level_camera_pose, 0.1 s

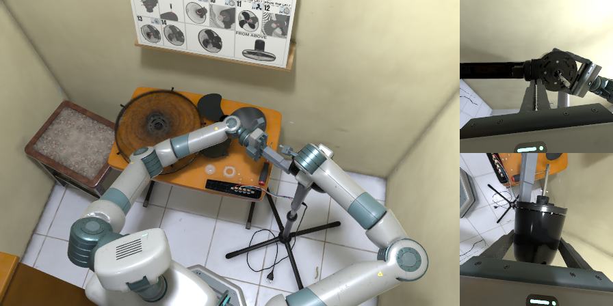R 253 1276 543, 25 94 25, 60 -35 71, 106. L 164 1327 581, 74 -4 -67, 7 -99 13, 5. Base. Camera 2259, -3 90 44, 100 3 0
R563819386525594525560465571106 L541832395574496433507401513005 B500500500

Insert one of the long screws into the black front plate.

R563819386525593525561465571096 L541832395574496433506401513005
